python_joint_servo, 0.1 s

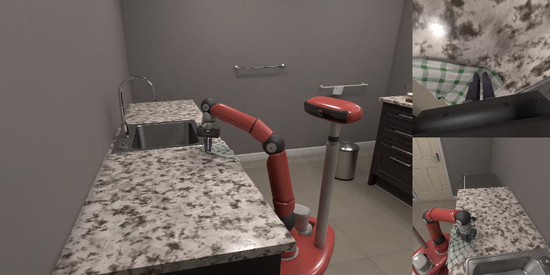R joints 90 5 10 65 0 108 -103, 124 -384 924, 2 -4 -100, 39 -92 4, 8. Torso joints 182. Camera 1134 317 1415, -77 -54 -33, -57 82 -3
arm.servo_j([1.567, 0.082, 0.179, 1.138, -0.008, 1.879, -1.792])
arm.gripper.move(0.008)
torso.move(0.182)

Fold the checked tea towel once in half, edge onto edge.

arm.servo_j([1.568, 0.080, 0.179, 1.146, -0.005, 1.871, -1.791])
arm.gripper.move(0.009)
